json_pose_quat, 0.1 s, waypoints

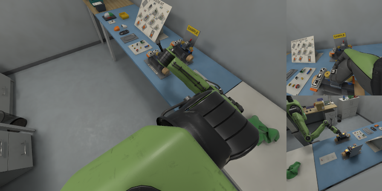R 523 -454 174, 75 -4 -66, -2 -100 3, 9, tips 15 30 124, 15 63 125, 7 45 63, -10 43 56. Base. Camera 105 -36 614, 40 -26 -88, -54 -84 0
{"arm": {"position": [0.523, -0.454, 0.174], "rotation": [0.019, 0.911, -0.001, 0.412], "gripper": 0.009, "thumb": [0.015, 0.030, 0.124], "index": [0.015, 0.063, 0.125], "middle": [0.007, 0.045, 0.063], "ring": [-0.010, 0.043, 0.056]}, "base": [0.000, 0.000, 0.000]}

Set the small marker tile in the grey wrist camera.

{"arm": {"position": [0.523, -0.455, 0.173], "rotation": [0.021, 0.910, -0.002, 0.414], "gripper": 0.000, "thumb": [0.015, 0.038, 0.122], "index": [0.017, 0.055, 0.123]}}
